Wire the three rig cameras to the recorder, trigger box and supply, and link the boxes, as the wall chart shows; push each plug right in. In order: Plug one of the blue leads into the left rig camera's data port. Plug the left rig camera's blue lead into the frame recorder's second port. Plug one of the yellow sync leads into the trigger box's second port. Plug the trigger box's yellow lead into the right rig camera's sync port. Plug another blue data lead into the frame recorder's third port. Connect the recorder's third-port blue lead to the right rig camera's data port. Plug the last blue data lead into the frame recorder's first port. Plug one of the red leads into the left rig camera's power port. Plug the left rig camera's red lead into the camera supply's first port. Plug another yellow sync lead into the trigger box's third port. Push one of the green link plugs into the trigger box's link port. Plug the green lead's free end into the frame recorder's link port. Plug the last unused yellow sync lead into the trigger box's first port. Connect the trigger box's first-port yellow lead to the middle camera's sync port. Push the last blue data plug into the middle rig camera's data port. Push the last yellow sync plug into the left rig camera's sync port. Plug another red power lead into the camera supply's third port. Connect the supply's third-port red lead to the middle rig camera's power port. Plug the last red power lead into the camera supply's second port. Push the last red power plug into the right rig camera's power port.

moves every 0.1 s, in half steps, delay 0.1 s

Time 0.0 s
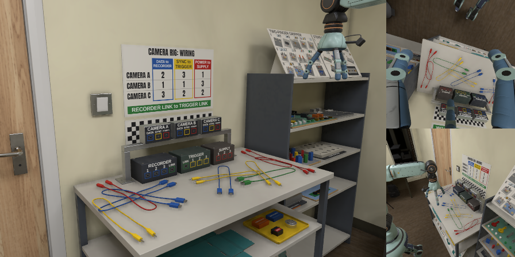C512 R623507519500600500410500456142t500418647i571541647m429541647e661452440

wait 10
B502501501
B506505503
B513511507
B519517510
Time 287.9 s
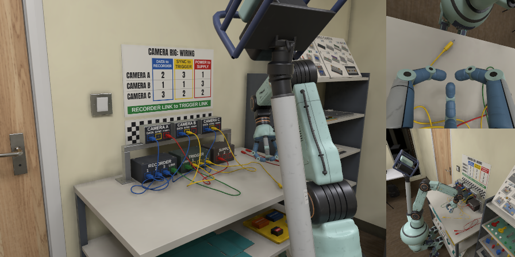C512 R577593530505587451407487466018t500483632i515509633m485508633e580507478

R530532496486478520500
R514528496494488510500
R504520498
R500510500
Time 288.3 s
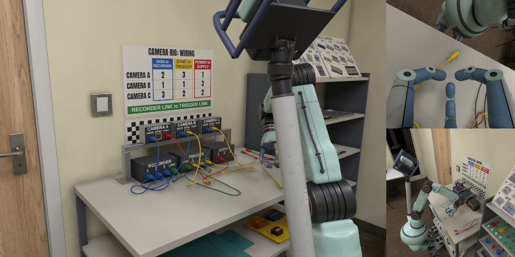C512 R582599529501583444415472456018t500483632i515509633m485508633e582510484

hold
hold
hold
R500508491
R504516481
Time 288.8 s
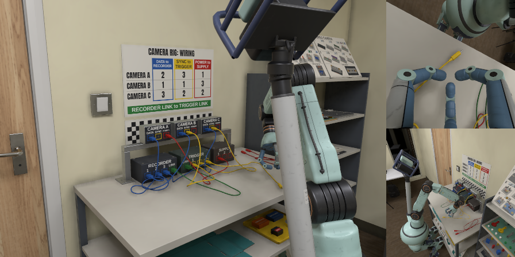C512 R582600529502583444415472456018t500483632i515509633m485508633e582510484

R506524469498502499500
R507532463
R507536463500502500500
R505534471
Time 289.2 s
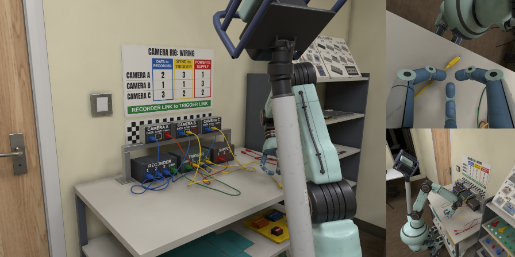C512 R583605523501583444414472457018t500483632i515509633m485508633e582509482

R504528481
R503522490
R502516497
R500510500
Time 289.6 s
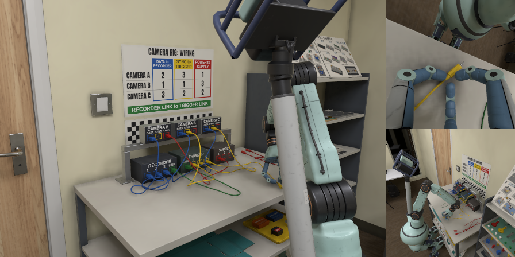C512 R584611518501583444414472457018t500483632i515509633m485508633e582509482

hold
R500504500
Rt500500501
hold
Rt500505501i496497500m503497501
hold
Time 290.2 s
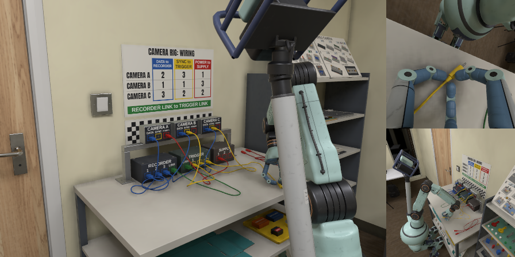C512 R585612518501583444414472457017t500484632i515509633m486509632e582509482

Rt500505500i495497500m504497500
Rt500505500i499500500m504497500
Rt500505500m504497500
Rt500500499m504497500
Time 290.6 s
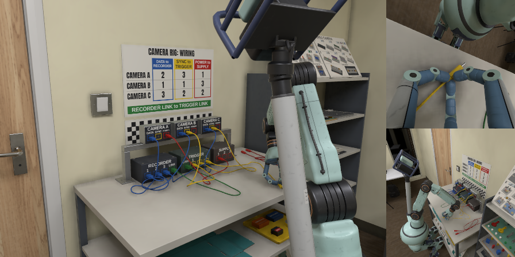C512 R584612518501583444414472457008t500490633i512507633m490506633e582509482

Rt500502498i497498498m502498498
Rt500504497i494496497m505497496
hold
R500504500t500505497i494496497m506496496
R498506499i494496497m506496495
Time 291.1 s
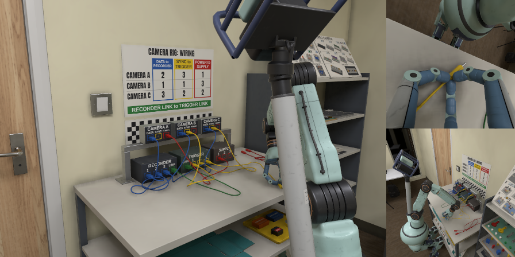C512 R584612518501583444414472457006t500490633i512507632m491506633e582509482

Rt500506496i494497497
R500508500
hold
hold
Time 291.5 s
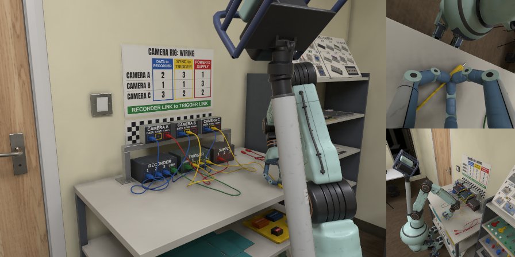C512 R584613518501583444414472457004t500491633i509505629m492506633e582509482

R499506497
hold
R499502497
R499498497
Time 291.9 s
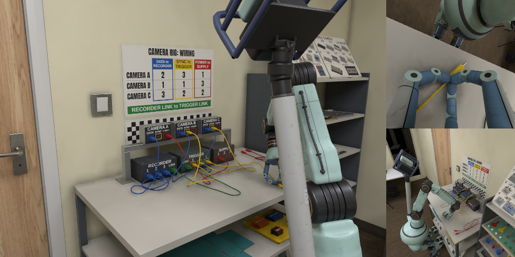C512 R584613518501583444414472457002t500491632i507504628m493507633e582509482

R498490499
R500480500t500504498i499499501
R500472500t500503498i500500501m504495496
R500468500
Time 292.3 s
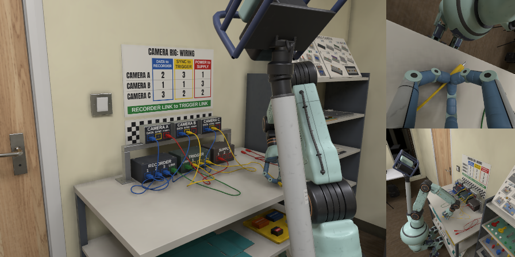C512 R584610518501583444414472457002t500491633i507504629m492507633e582509481

R500472500
R500480500
R500490500
R500496500
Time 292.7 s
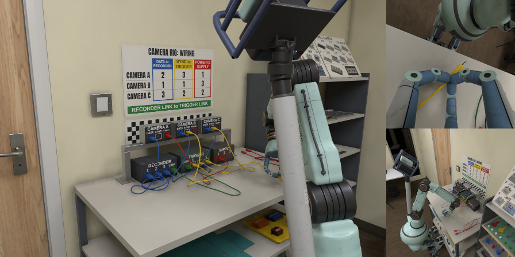C512 R584605518501583444414472457002t500491633i507504629m492507633e582507478

hold
hold
R500488500
R496474500502502497500
R483454502507510488500
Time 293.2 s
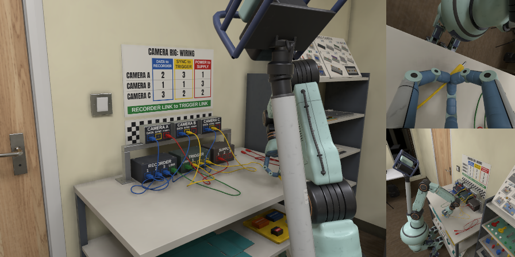C512 R584604518501583444414472457002t500491633i507504629m492507633e582507477

R467440502513520477500
R448430503522532464500
R434428504528542458500t500504497i499499500m505495496
R426426504534548460500t500505497i498499499m506494495
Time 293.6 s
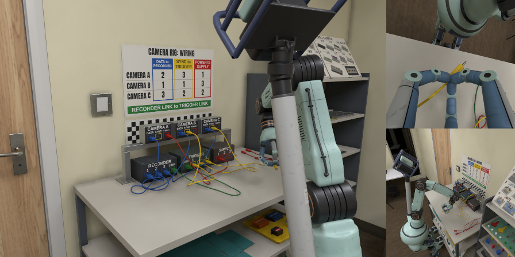C512 R579593519506586450407487465002t500491633i507504629m492507633e581504468

R425424506539552464500
R428424505541554473500
R426428504543556481500
R421440506544556488500
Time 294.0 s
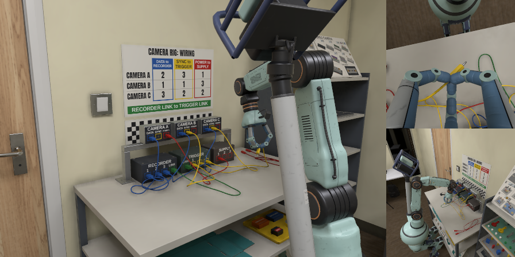C512 R563577520519594470402520502002t500491633i507504629m492507633e583501457

R414454506545558493500
R406476508545560502500
R397492508542560510500
R394500509540560518500
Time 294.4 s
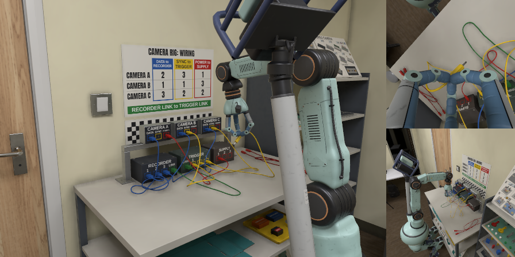C512 R542565523519598498418517555002t500491633i507504629m492507633e585500455

R397502508539558524500
R397500508535558531500
R396500510532558537500
R397502511526556543500
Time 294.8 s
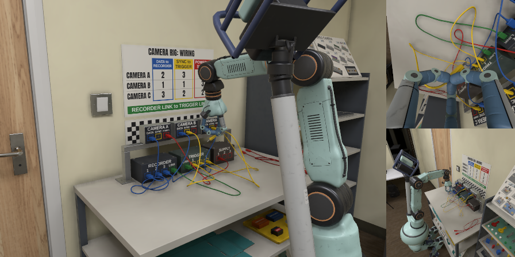C512 R519564525508597521450486585002t500491633i507504629m492507633e583501457

R400504510522552547500
R403504509514552552500
R403504509511550554500
R405504510504546558500
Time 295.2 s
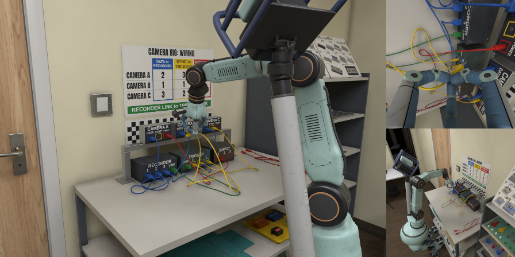C512 R499564527492593536490463592002t500491633i507504629m492507633e579502460

R411506511499540555500
R428510514498532545500
R447516516498520531500
R467522518499510518500
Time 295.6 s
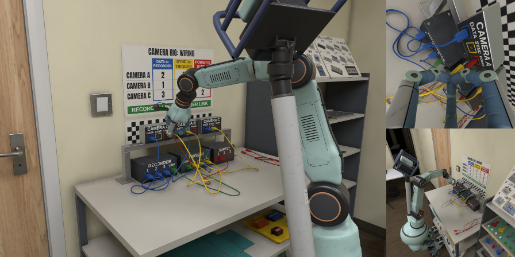C512 R478564530470585544535466587002t500491633i507504629m492507633e574503462

R480524519
R488520516i498499500m506495495
R493514512t500504497i499500500m505495496
hold
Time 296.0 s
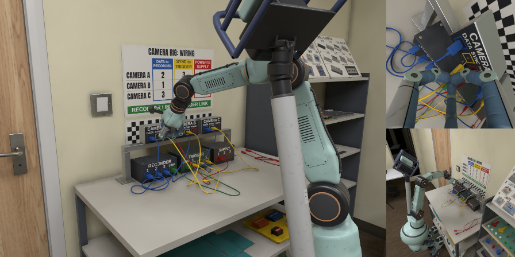C512 R471569533464581546544471585002t500491633i507504629m492507633e570505464

R499502502
hold
hold
R498502508
